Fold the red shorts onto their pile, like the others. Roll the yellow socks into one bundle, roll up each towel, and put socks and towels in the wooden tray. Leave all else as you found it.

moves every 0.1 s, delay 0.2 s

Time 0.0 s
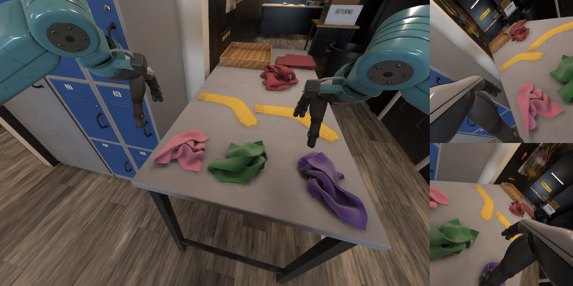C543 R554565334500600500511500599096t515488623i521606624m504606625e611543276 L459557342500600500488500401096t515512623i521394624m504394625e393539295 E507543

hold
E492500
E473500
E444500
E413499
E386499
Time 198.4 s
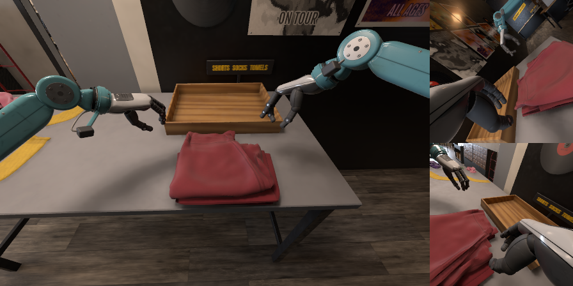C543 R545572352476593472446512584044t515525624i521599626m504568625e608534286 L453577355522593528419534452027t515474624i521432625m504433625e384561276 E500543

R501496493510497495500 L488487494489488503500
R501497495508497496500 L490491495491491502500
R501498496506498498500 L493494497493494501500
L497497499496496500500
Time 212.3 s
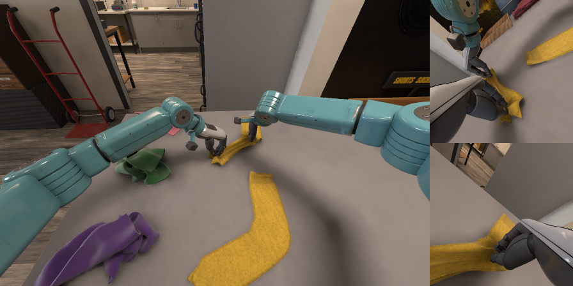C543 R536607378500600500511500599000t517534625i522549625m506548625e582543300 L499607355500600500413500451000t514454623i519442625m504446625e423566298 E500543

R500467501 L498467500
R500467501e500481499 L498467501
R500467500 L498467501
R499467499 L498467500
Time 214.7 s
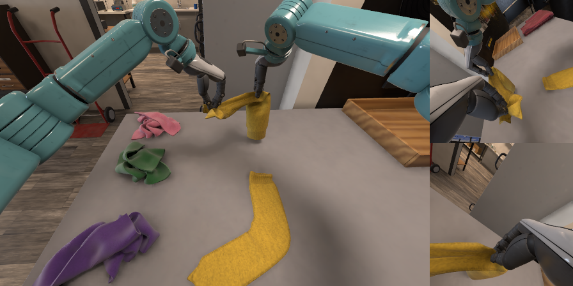C543 R534562377500600500511500599000t517534625i522549625m506548625e580522298 L496562356500600500413500451000t514454623i519442625m504446625e426542302 E500543

B457500501
B448500501
B445500501
B448500500
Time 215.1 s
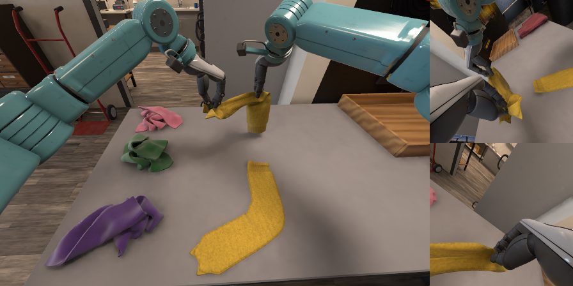C543 R534562378500600500511500599000t517534625i522549625m506548625e580522302 L496562356500600500413500451000t514454623i519442625m504446625e426542306 E500543

B455500500
B466500500
B480500501
hold
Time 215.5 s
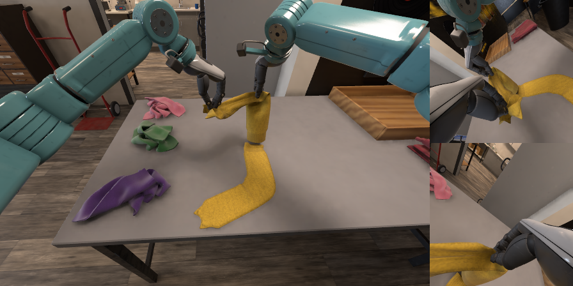C543 R534562378500600500511500599000t517534625i522549625m506548625e580522301 L496562356500600500413500451000t514454623i519442625m504446625e425542305 E500543

hold
hold
hold
hold
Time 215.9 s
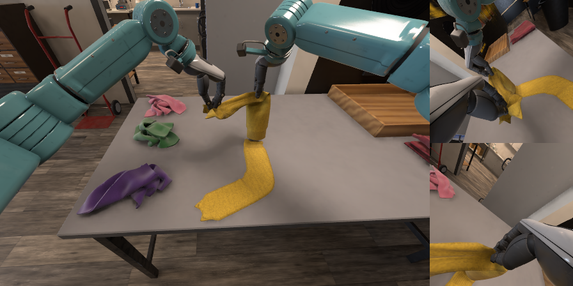C543 R534562377500600500511500599000t517534625i522549625m506548625e580522298 L496562356500600500413500451000t514454623i519442625m504446625e425542302 E500543

hold
hold
hold
hold
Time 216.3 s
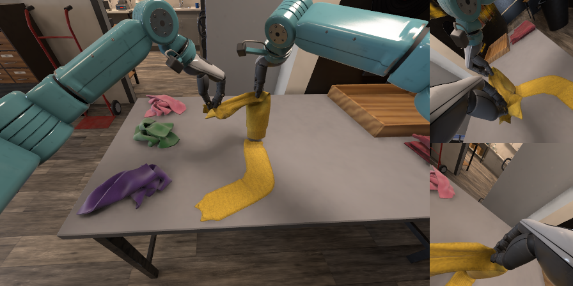C543 R534562378500600500511500599000t517534625i522549625m506548625e580522299 L496562356500600500413500451000t514454623i519442625m504446625e425542303 E500543

hold
hold
hold
hold
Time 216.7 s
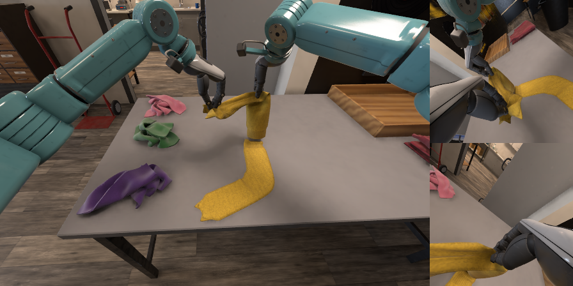C543 R534562378500600500511500599000t517534625i522549625m506548625e580522299 L496562356500600500413500451000t514454623i519442625m504446625e426542303 E500543

hold
hold
hold
hold
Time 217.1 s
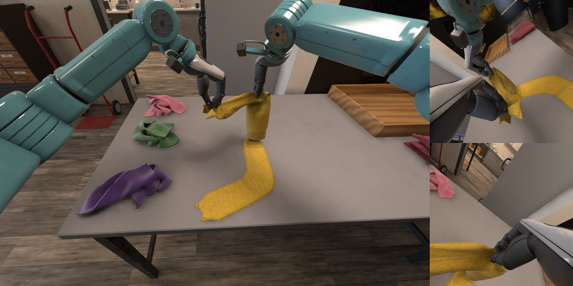C543 R534562378500600500511500599000t517534625i522549625m506548625e580522299 L496562356500600500413500451000t514454623i519442625m504446625e426542303 E500543

hold
hold
hold
hold
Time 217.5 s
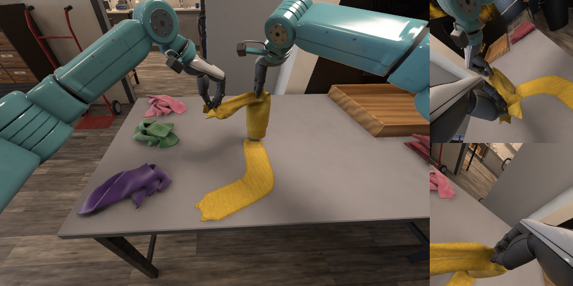C543 R534562378500600500511500599000t517534625i522549625m506548625e580522299 L496562356500600500413500451000t514454623i519442625m504446625e426542303 E500543

hold
hold
hold
R499504501 L500504503
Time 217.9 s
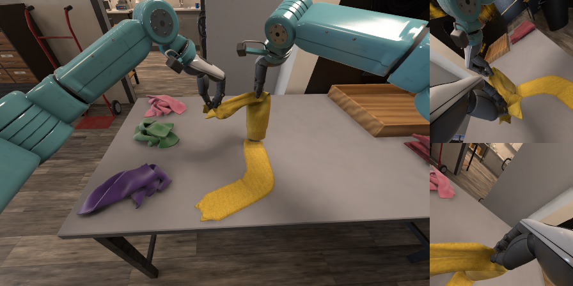C543 R534562378500600500511500599000t517534625i522549625m506548625e580522299 L496562356500600500413500451000t514454623i519442625m504446625e426542303 E500543

R497510502 L501510507
R496517503 L502517510
R496522502 L502522509
R497524497 L503525502
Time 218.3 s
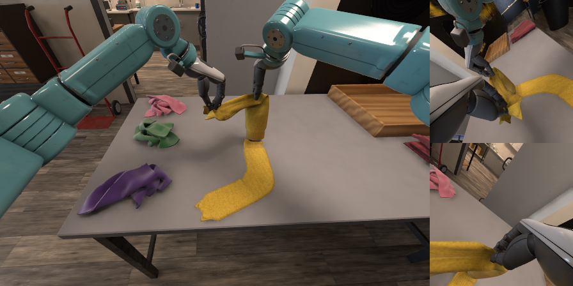C543 R533566378500600500511500599000t517534625i522549625m506548625e579524299 L497566359500600500413500451000t514454623i519442625m504446625e427544303 E500543

R500524492 L503524494
R502521486 L502521486
R502519481 L502518481
R502516478e517501494 L502516479
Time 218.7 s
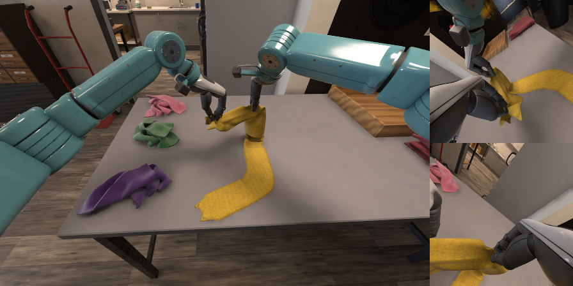C543 R532575376500600500511500599000t517534625i522549625m506548625e581528300 L498575358500600500413500451000t514454623i519442625m504446625e426548303 E500543

R503515477 L503515477
R503513477 L502514477
R502513477 L502513477
R502513477 L502514477e489508495
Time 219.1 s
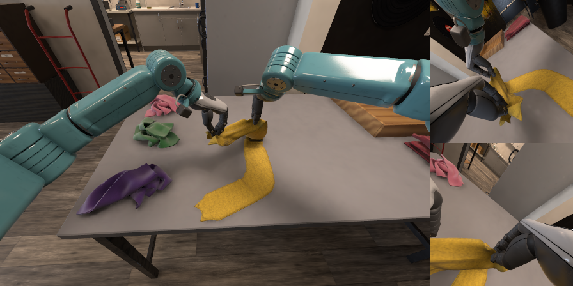C543 R533582367500600501511499599000t517534625i522549625m506548625e588529297 L499582348500600500413500451000t514454623i519442625m504446625e421555301 E500543

R502514477 L501514477e489507495
R502515477 L501515477
R502516477 L502516478
R502517479 L502517479
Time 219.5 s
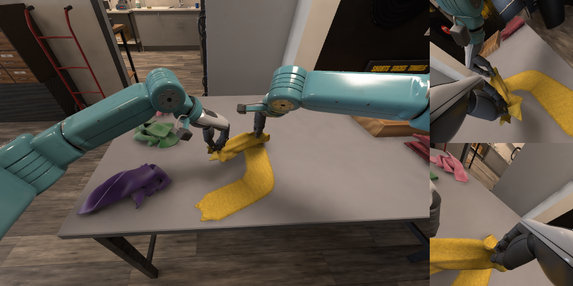C543 R534589355500600501511499599000t517534625i522549625m506548625e596532294 L500589337500600500413500451000t514454623i519442625m504446625e415560298 E500543

R501517480 L502517480
R501518479e505505497 L502517479
R501518479 L502517479
R502517479 L501517479
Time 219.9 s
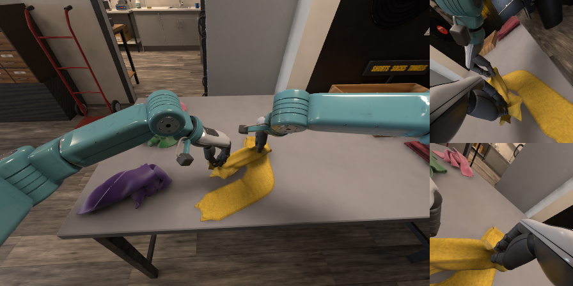C543 R535595347500600500511500599000t517534625i522549625m506548625e599535293 L500595329500600500413500451000t514454623i519442625m504446625e413564296 E500543

R501518479 L501518480
R501518480 L502518480
R501517481 L502517480
R501514484 L501514484
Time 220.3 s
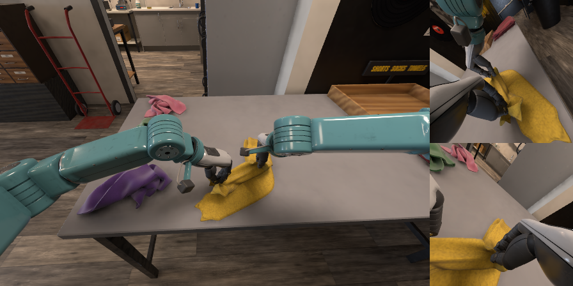C543 R535603338500600500511500599000t517534625i522549625m506548625e601538292 L501603320500600500413500451000t514454623i519442625m504446625e411569293 E500543

R500510488 L500510488
R500505494 L500505494
hold
hold
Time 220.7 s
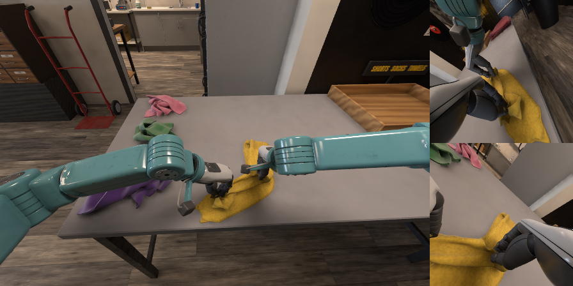C543 R536609332500600500511500599000t517534625i522549625m506548625e603542291 L502608314500600500413500451000t514454623i519442625m504446625e410573291 E500543

R500500500 L500500500
hold
R500500499
R499501497e498497501 L497501497
R497503494 L495502493
R496503493 L494503491
R497503493 L494503492
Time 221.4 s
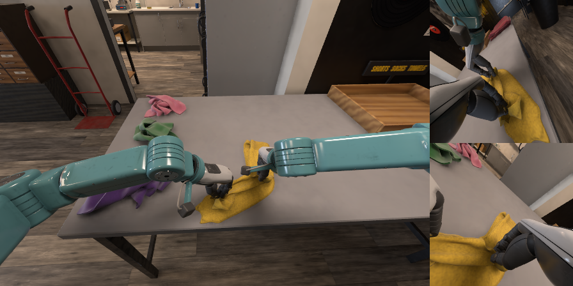C543 R535609331500600500511500599000t517534625i522549625m506548625e602542291 L501609313500600500413500451000t514454623i519442625m504446625e408574290 E500543

R498502496
R499501498
L500500500
hold
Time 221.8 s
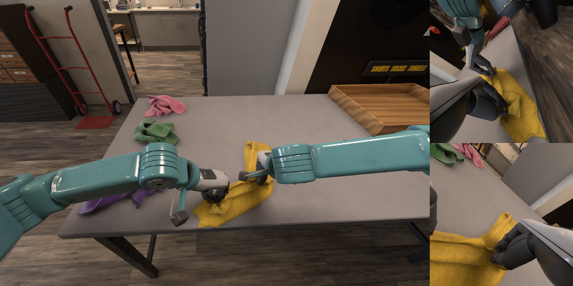C543 R534610329500600500511500599000t517534625i522549625m506548625e602542291 L499610310500600500413500451000t514454623i519442625m504446625e407574288 E500543

hold
Rt502534484i497478488 Lt505472485
Rt501523490i498488494m499499497 Lt504484492i501512495m501503497
Rt499502497i500511501m498515501 Lt502509499i502496499m500489499
Rt498486500i500524501m499525501 Lt501526501i502484500m500485499
Rt499481501i501524500m499522501 Lt501529502i501482501m500480501
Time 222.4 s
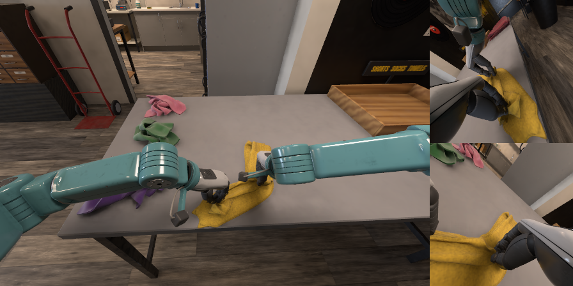C543 R534610329500600500511500599000t517535624i520550625m505550624e602542291 L499610310500600500413500451000t514454623i520442625m504445625e407574288 E500543

Rt499482501i500518499m500515500 Lt500522501
Rt500493500i500507499m500505500 Lt500508500i500495500m500493501
Ri500502500
hold
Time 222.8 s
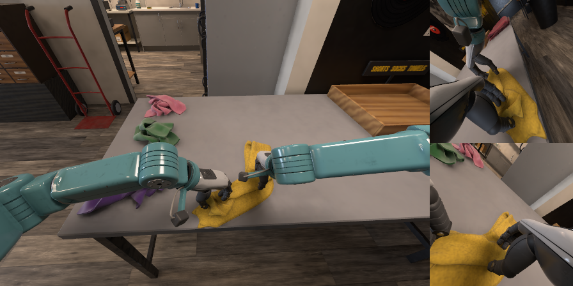C543 R534610329500600500511500599042t515518625i521575625m504575626e602542291 L499610310500600500413500451042t515482624i521424626m504425625e407574288 E500543

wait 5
R500494500 L499495499
R501487500 L498489498
R502480500 L496484497
R504475500 L494482497
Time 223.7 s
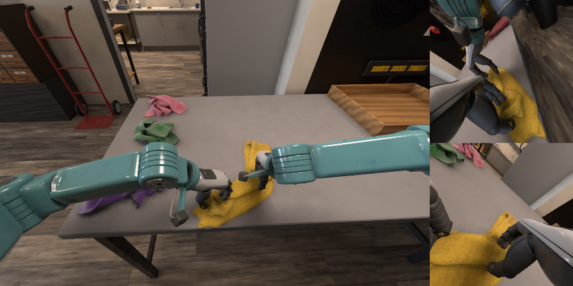C543 R534609328500600500511500599043t515518624i521576625m504575626e602542291 L499609310500600500413500451043t515482624i521424625m504424626e407574288 E500543

R507474500500499500500 L493483497
R510475501500498500500e512484490 L493485497
R514476501500497500500 L493488497500501500500
R517478501500497500500 L493490497
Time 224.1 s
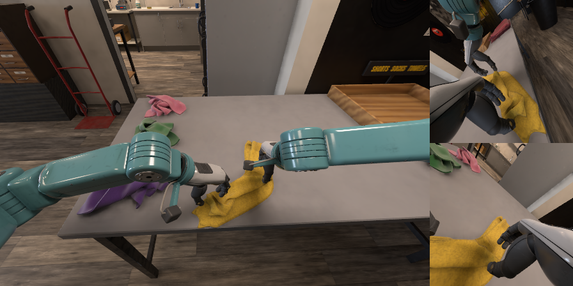C543 R537598329500600500510500599043t515518624i521576625m504575626e606535288 L496601309500600500413500451043t515482624i521424625m504424626e404570289 E500543

R519480501500497500500 L493491498500501500500
R521482501500496500500 L493493497
R522484502500495500500 L492495497500502500500
R523486502500495500500 L492496498
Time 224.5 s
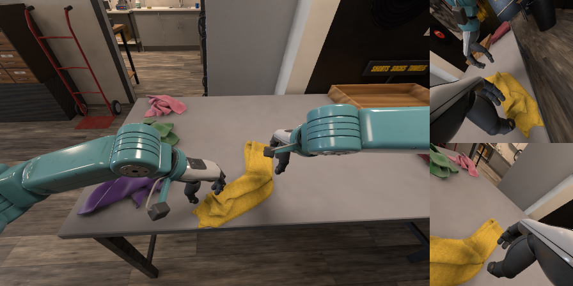C543 R543589329500600500506500600043t515518624i521576625m504575626e612532282 L493597308500600500412500452043t515482624i521424625m504424626e402568289 E500543

R519490501500496500500 L494498499500501500500
R514494501 L496499499500501500500
R508496501499499499500
hold
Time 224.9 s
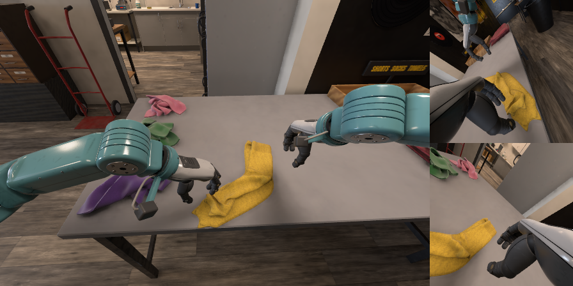C543 R553583329499600500499500600043t515518624i521576625m504575626e620532272 L490595307500600500411501454043t515482624i521424625m504424626e398566287 E500543

R500500500500500500500
hold
L500501500
L502504499
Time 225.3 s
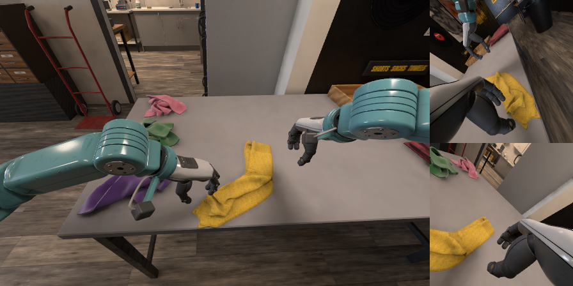C543 R554583330500600500498500600043t515518624i521576625m504575626e621531272 L490595306500600500411501454043t515482624i521424625m504424626e398566287 E500543

L504509498e503501501
L507514498
L509517498
L510519496
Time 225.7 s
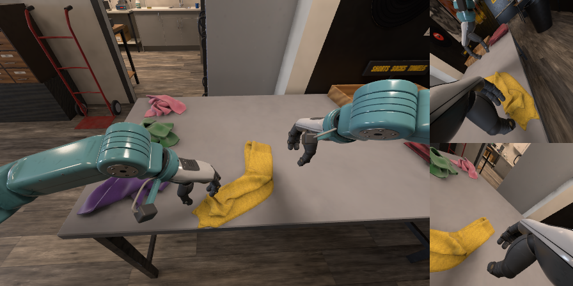C543 R554583330500600500498500600043t515518624i521576625m504575626e621531272 L491598306500600500411500454043t515482624i521424625m504424626e399567287 E500543

L510518496
L508515497
L505511498
L503506499
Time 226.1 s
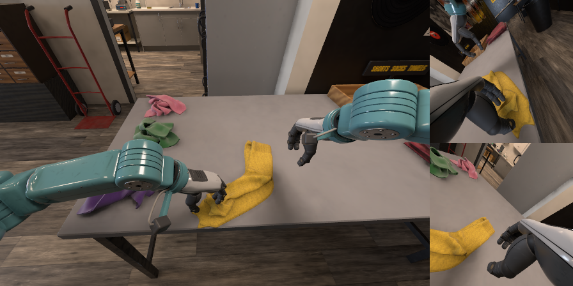C543 R554583330500600500498500600043t515518624i521576625m504575626e621531272 L495605305500600500411500454043t515482624i521424625m504424626e402571287 E500543

hold
hold
hold
hold
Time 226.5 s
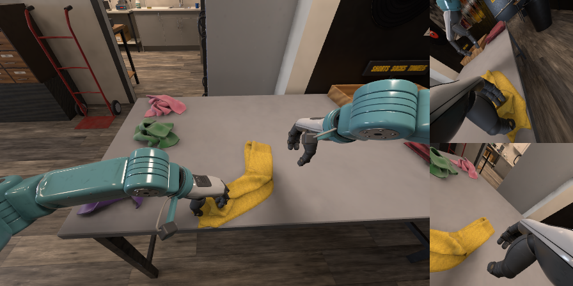C543 R554583330500600500498500600043t515518624i521576625m504575626e621531272 L496608304500600500411500454043t515482624i521424625m504424626e403573287 E500543

hold
L500500501
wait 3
L500501500
L500503500
L499505500
L499506500
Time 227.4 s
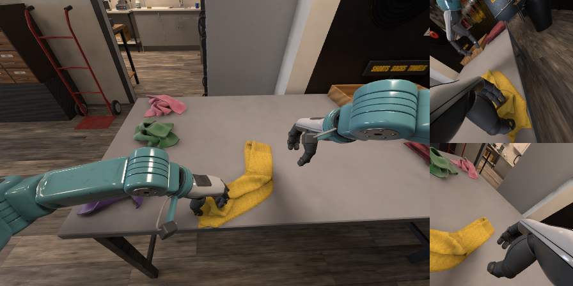C543 R554583330500600500498500600043t515518624i521576625m504575626e621531272 L496608304500600500411501454043t515482624i521424625m504424626e403574287 E500543

L500506500
L500506500
L500506500
L500506500
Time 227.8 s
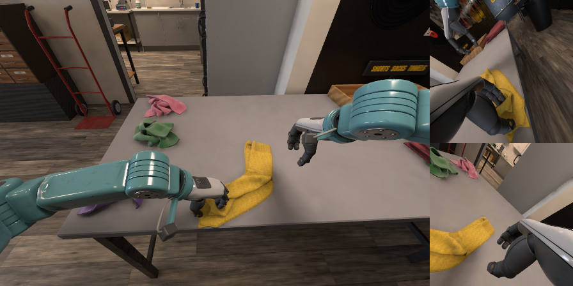C543 R554583330500600500498500600043t515518624i521576625m504575626e621531272 L496610304500600500411501454043t515482624i521424625m504424626e403575286 E500543

L500506500i500501500
L500500500
L499499500
hold
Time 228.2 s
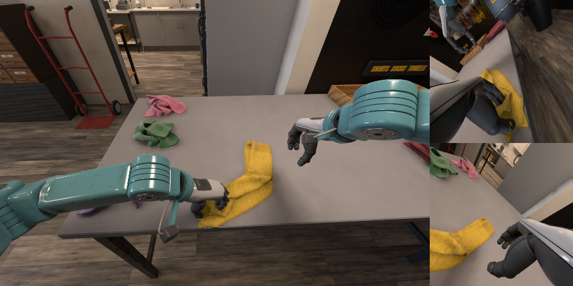C543 R554583330500600500498500600043t515518624i521576625m504575626e621532272 L496612305501600501411501454042t515482624i521425625m504425625e403575286 E500543

hold
Li500500501
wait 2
L500502501
hold
L500503500
Li500499499
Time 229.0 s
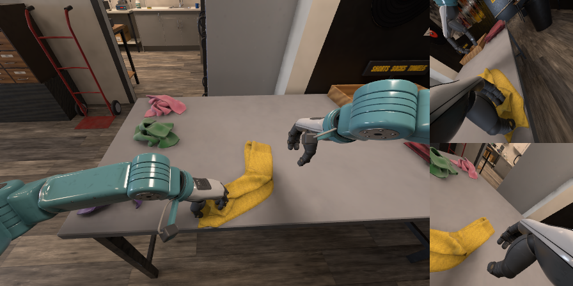C543 R554583330500600500498500600043t515518624i521576625m504575626e621531272 L496611305501600501411501454042t515482624i521425626m504425625e403575286 E500543

hold
L499503500499500501500
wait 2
Lt500498500m500501500
Lt500495500i500504500m500505500
hold
Lt500495500
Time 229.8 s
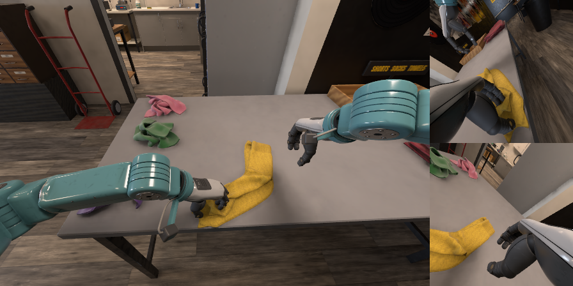C543 R554583330500600500498500600043t515518624i521576625m504575626e621531272 L496611305501600500411501455040t516480624i521425625m504426625e403575286 E500543

Lt500496500i500504500m500504500
Lt499496500m500504500
Lt499496500i500503501m500504501
Lt500496500i500503501m500504501
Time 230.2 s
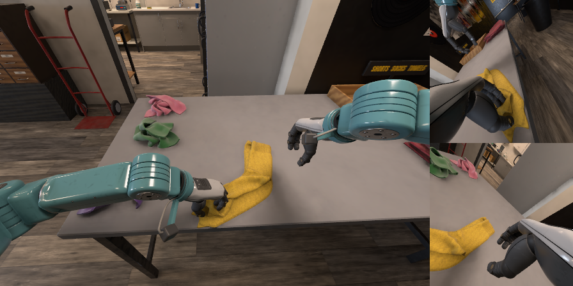C543 R554583330500600500498500600043t515518624i521576625m504575626e621531272 L496611305501600500411501454029t515475624i521430625m504431625e403575286 E500543

Lt500496500i500504500m500504500
Lt500496500i500506500m500505500
Lt500496500i500506500m500505500
Lt500496500i500505500m500505500
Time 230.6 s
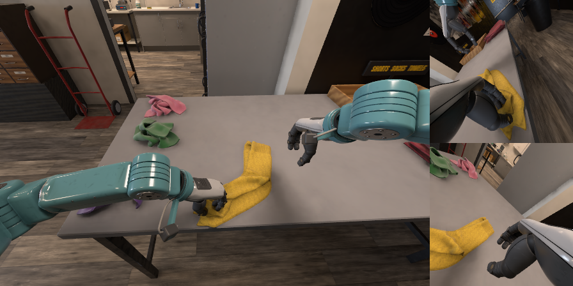C543 R554583330500600500498500600043t515518624i521576625m504575626e621531272 L496611305501600500411501454020t515470624i521434625m504436625e403575286 E500543

Lt500495500i500506500m500505500
Lt500495500i500506500m500505500
Lt500495500i500506500m500505500
Lt500495500i500506500m500505500
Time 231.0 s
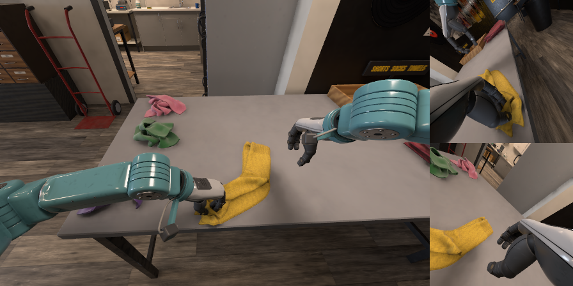C543 R554583330500600500498500600043t515518624i521576625m504575626e621531272 L496611305501600500411501454009t515465625i521441626m504442625e403575286 E500543

Lt500495500i500506500m500505500
Lt500494499i500507499m500505500
Lt500492499i500508498m500505500
Lt500495499i500503499m500506500
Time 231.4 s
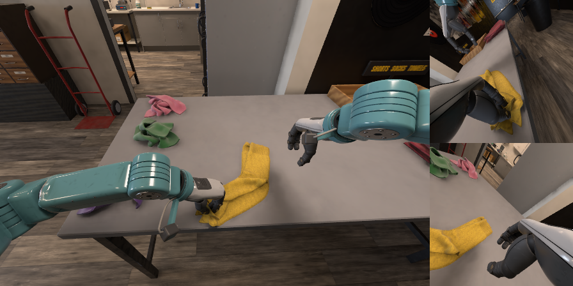C543 R554583330500600500498500600043t515518624i521576625m504575626e621531272 L496611305501600500411501454001t515463625i521446626m504447626e403575286 E500543

Lt501493498i499504499m500502499
L499503499t502480493i498513495m500506497
Lt504468486i498520491m501509494
Lt505462482i497524488m501511494
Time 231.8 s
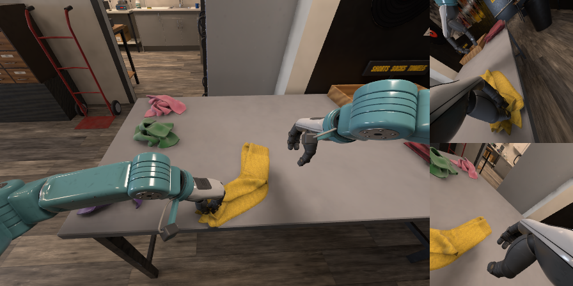C543 R554583330500600500498500600043t515518624i521576625m504575626e621531272 L496611305500600500411500454000t514463626i521448626m504449626e403575286 E500543

hold
Lt505463482m501511494
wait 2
L500499500499500502500
L501495500499500503500
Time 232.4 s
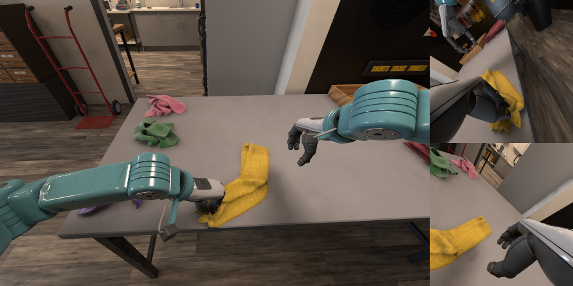C543 R554583330500600500498500600043t515518624i521576625m504575626e621531272 L496611305500600500411500454000t515462626i522449626m504449625e403575286 E500543

L501490500498500505500
L502485500497500506500
L503484501496500508500
L504485502495500509500
